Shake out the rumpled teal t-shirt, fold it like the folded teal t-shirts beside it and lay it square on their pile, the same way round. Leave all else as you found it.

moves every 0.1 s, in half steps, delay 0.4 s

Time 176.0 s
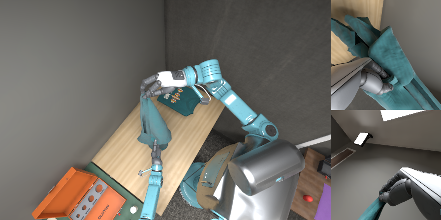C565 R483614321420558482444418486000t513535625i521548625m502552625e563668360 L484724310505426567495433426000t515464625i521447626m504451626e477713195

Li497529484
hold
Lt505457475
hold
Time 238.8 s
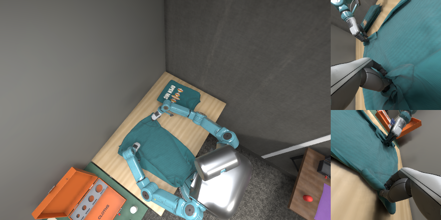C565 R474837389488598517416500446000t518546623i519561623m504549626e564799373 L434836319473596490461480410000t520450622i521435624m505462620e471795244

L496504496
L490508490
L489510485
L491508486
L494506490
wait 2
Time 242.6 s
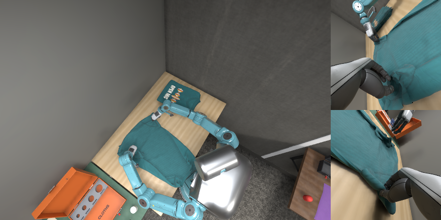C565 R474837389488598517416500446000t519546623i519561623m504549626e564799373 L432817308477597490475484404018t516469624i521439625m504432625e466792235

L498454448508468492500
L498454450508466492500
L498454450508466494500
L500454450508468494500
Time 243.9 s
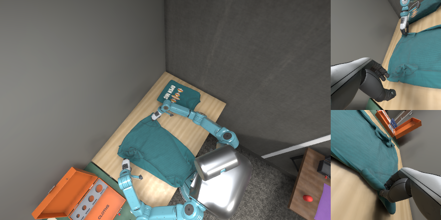C565 R474837389488598517416500446000t519546623i519561623m504549626e564799373 L433794283492600497531500405037t515479624i521427625m504427625e465791211

L481546529500528508500t500489500i500511500m500510500
L476558535500532508500t500495499i500503499m500501499
L476556535500532508500t501483495i500511497m500505498
L476556535502532508500t500497500i500504500m500504500
L476556533502534510500t500500501i500501501m500503501
L476556533500532510500t499504502i500500501m500503501
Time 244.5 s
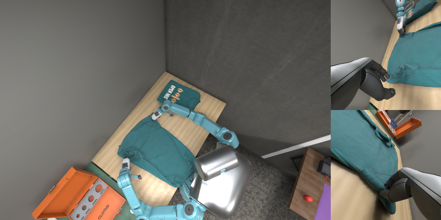C565 R474837389488598517416500446000t519546623i519561623m504549626e564799373 L430800287488599498518500402023t515472624i521434626m504434625e466793213

L478556535500532510500t501495499i500505499m500502500
L478556535500532510500t502478492i499515495m500508497
L479554531500530508500t500498500i500501500m500501500
L485546523502520506500t501491497i500505498m500504498
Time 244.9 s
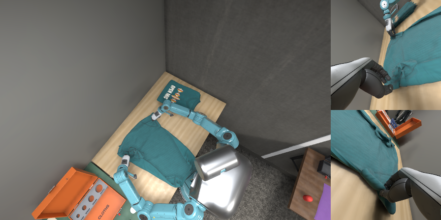C565 R474837389488598517416500446000t519546623i519561623m504549626e564799373 L425811293483599502497501400014t515467623i521438625m504437625e466795217

L493538514t499510503i500494502m500498501
L498534508i500495502m500498501
L500534506t499509503
L500534508m500499501
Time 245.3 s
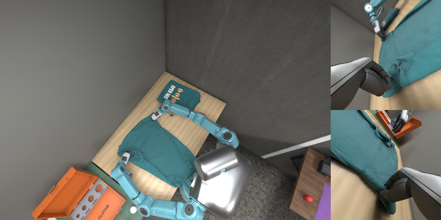C565 R474837389488598517416500446000t519546623i519561623m504549626e564799373 L420823301478597506474500403000t516457621i521446623m504442624e466795225

L500532510
L509520520
L519508531
L522502539
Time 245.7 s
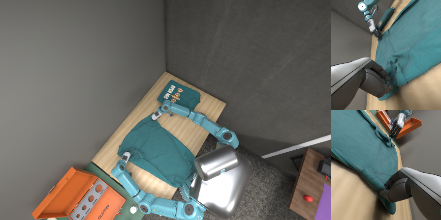C565 R474837389488598517416500446000t519546623i519561623m504549626e564799373 L419832303477597507471500404012t515466624i521440625m504439625e468798228

L522502539
L522502539
L522502537
L522502535
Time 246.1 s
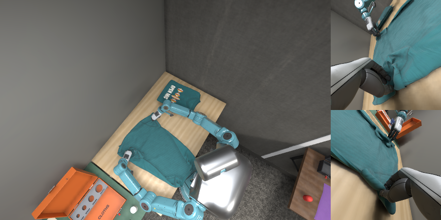C565 R474837389488598517416500446000t519546623i519561623m504549626e564799373 L421835307477597507471500404013t515467625i521440625m504439625e469799230

L520502535
L520504533
L520504533
L520504533
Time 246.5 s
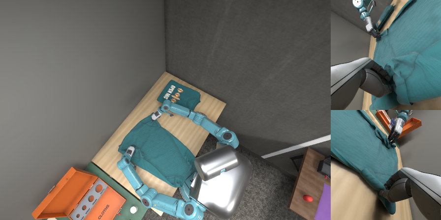C565 R474837389488598517416500446000t519546623i519561623m504549626e564799373 L425836316477597507471500404013t515467625i521440625m504439625e470799236

L520504533
L521504531
L521504529
L519504529
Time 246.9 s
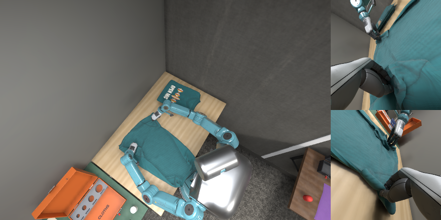C565 R474837389488598517416500446000t519546623i519561623m504549626e564799373 L430836324477597507471500404013t515467625i521440625m504439625e472799242

L519504529
L519504531
L517502529
L511500517
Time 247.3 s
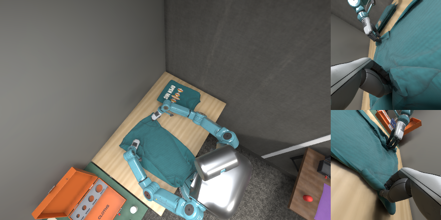C565 R474837389488598517416500446000t519546623i519561623m504549626e564799373 L434837330476597507471500404013t515467625i521440625m504439625e474799245

hold
hold
L500502500i501499500
hold
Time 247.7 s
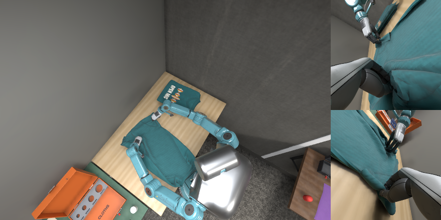C565 R474837389488598517416500446000t519546623i519561623m504549626e564799373 L438838336477597507471500404013t515467625i521440625m504439625e475799250

L500496502t501502499i501496500m500497500
L504476504t501509499i500490500m500492500
L510456506t501516499i500483499m500487500
L510446506t500518500i499483500m500484500
L508446498500498498500t500514500i499487500m500485500
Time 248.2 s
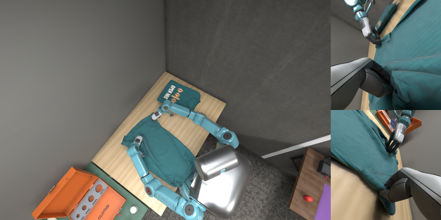C565 R474837389488598517416500446000t519546623i519561623m504549626e564799373 L439838336477597507471500404013t515467625i522439625m504439625e476799250

L499446468500488496500
L493450438500478494500i500497500
L490452421498474492500
L490450421498472492500
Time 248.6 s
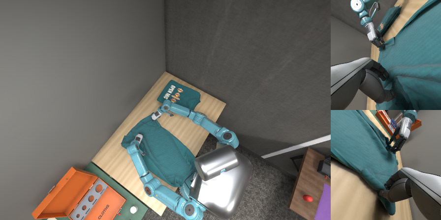C565 R474837389488598517416500446000t519546623i519561623m504549626e564799373 L440829338477597507471500404046t515484624i521422625m504424625e475797251

L490450421500472492500
L490450421500472492500
L490450421498474492500
L490450421498474492500
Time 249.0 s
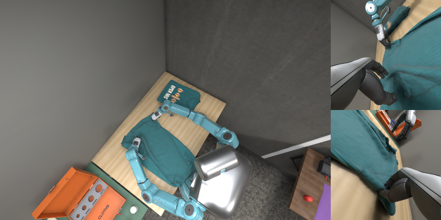C565 R474837389488598517416500446000t519546623i519561623m504549626e564799373 L439818324480598504486501401057t516489624i521417625m504417625e471797242

L490450421498472492500
L490450421498472492500
L490450421500474492500
L491454430500476494500
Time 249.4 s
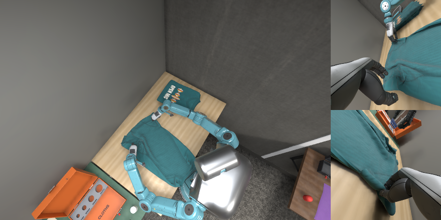C565 R474837389488598517416500446000t519546623i519561623m504549626e564799373 L437807307485599500507501400057t516489624i521417625m504417625e468798230

L496474458498486496500
L499492486
hold
L500500502500500500500
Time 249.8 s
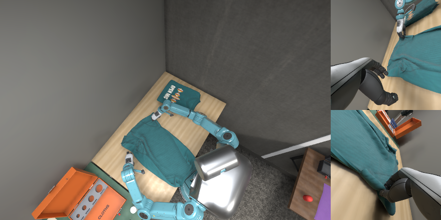C565 R474837389488598517416500446000t519546623i519561623m504549626e564799373 L435795289491600498529501404057t516489624i521417625m504417625e466794217

hold
R500498500 L500502502
Re500504504 L498508502e496502494
R500498500e500514508 L498518500e492510492
R500498500e499524512 L498526500e490522494
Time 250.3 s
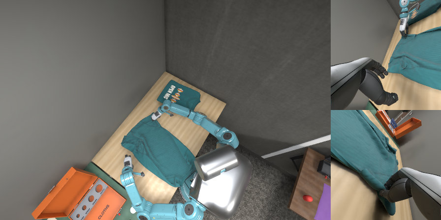C565 R474837389488598517416500446000t519546623i519561623m504549626e564799373 L435794287492600497531500405057t516489624i521417625m504417625e465793216

Re497528516 L498532500e490530496
Re497530518 L500536500e488534495
Re495532518 L500536500e488536495
R500500500e495532516 L500534500e488534497
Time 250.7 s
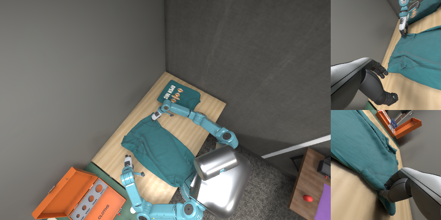C565 R474837389488598517416500446000t519546623i519561623m504549626e564801374 L435797287492600497531500405057t516489624i521417625m504417625e465794215

Re495528516 L500530500e488530497
R500500500e495522512 L502524500e490524496
R500502500e496516508 L502516500e492514496
L502506498e496504496
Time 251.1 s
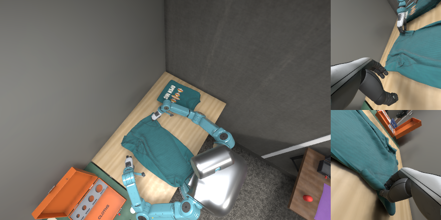C565 R474837389488598517416500446000t519546623i519561623m504549626e563807377 L435805287492600497531500405057t516489624i521417625m504417625e463802214

Le498500496
hold
hold
hold
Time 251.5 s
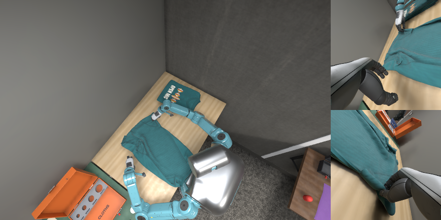C565 R474837389488598517416500446000t519546623i519561623m504549626e563812380 L435809287491600497531500405057t516489624i521417625m504417625e460807213

hold
L483508529500488498500t500498501i500501500
L465518558502476498500t500492500i500504500m500502500
L459522572502472498500t500498500i500502500
L457522570502472498500t500495500i500504500m500502500
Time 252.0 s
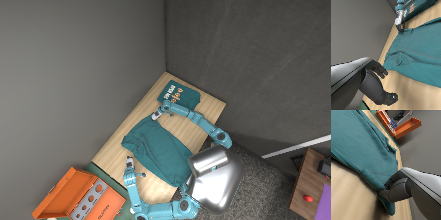C565 R474837389488598517416500446000t519546623i519561623m504549626e562813380 L435809287492600497531500405057t516489624i521417625m504417625e460807213

L457520570504472498500t499502500i500500501
L459520570504472498500i500499500m500501500
L459520570502474498500i500499500
L459522570502474498500
